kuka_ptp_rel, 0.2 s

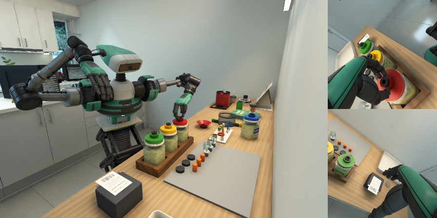R joints 116 70 -57 118 -84 98 -146, 423 -240 366, 0 -1 -100, 96 27 0, 96, tips 15 -12 123, 21 106 124, 4 106 125, -13 107 122, -28 104 102. L joints 132 73 -112 115 127 -67 -47, 432 195 185, 1 0 -100, -12 99 0, 31, tips 14 -24 124, 24 -69 125, 6 -71 124, -10 -42 57, -22 -40 52. Torso joints 192. Base. Camera 1115 -443 491, -77 58 -27, 61 79 -1

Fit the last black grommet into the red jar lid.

R: PTP_REL {A1 0.04, A2 0.01, A3 0.03, A4 0.07, A5 0.04, A6 0.03, A7 0.06}
L: PTP_REL {A1 0.04, A2 0.10, A3 0.01, A4 0.09, A5 -0.02, A6 -0.02, A7 0.02}
L: GRIP(38.2)
L: SET_index({index_x -0.1, index_y -0.1, index_z 0.7})
L: SET_middle({middle_x 1.0, middle_y 0.0, middle_z 1.0})
L: SET_ring({ring_x 0.1, ring_y 0.9, ring_z 3.1})
L: SET_little({little_x -0.3, little_y -0.4, little_z 1.1})
